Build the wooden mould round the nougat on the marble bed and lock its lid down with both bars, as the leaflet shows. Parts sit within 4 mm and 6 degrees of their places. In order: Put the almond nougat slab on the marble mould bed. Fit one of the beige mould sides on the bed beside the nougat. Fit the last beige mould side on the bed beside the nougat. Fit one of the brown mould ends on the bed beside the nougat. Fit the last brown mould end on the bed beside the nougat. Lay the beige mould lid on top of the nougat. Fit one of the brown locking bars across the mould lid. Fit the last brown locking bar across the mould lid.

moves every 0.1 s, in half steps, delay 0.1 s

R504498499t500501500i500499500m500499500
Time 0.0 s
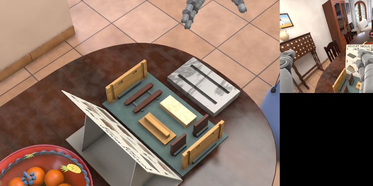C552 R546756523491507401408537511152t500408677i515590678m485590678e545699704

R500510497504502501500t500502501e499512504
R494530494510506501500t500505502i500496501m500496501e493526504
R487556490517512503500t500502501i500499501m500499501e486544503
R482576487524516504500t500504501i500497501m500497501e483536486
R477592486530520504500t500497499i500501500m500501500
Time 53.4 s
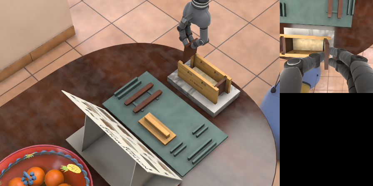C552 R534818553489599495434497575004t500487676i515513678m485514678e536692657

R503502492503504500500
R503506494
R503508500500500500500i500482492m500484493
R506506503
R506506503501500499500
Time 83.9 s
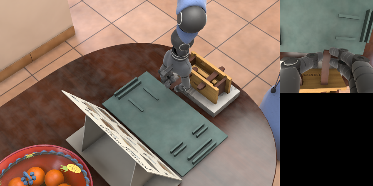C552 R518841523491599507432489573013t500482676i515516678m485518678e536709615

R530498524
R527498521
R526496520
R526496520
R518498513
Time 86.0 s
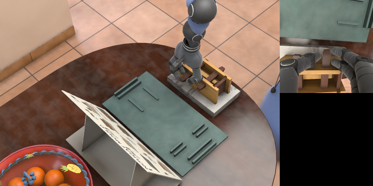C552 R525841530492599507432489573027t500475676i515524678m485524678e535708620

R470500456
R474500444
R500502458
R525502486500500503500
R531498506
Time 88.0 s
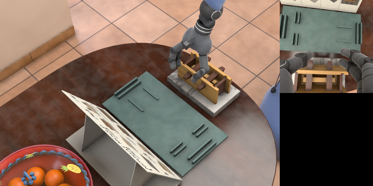C552 R527820524464589473433496574069t500453676i515545678m485545678e535698642

R517452517473500521500
R516456513475498520500
R513466510479498516500
R510476507486500511500
hold
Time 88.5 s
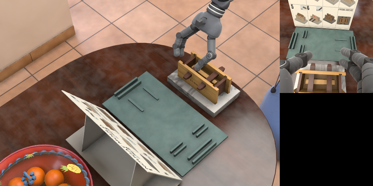C552 R530810528451575456433501575069t500453676i515545678m485545678e534698656

hold
R503498497
hold
hold
hold
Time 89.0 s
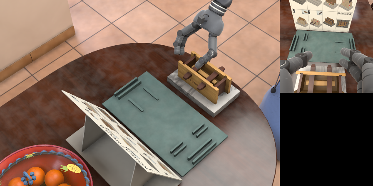C552 R530810528451575455434501575069t500453676i515545678m485545678e534698656

hold
hold
hold
hold
hold
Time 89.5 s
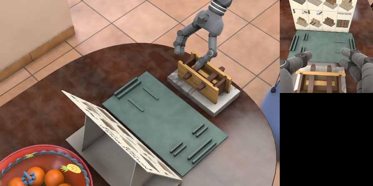C552 R530810528451575455434501575069t500453676i515545678m485545678e534698656

done
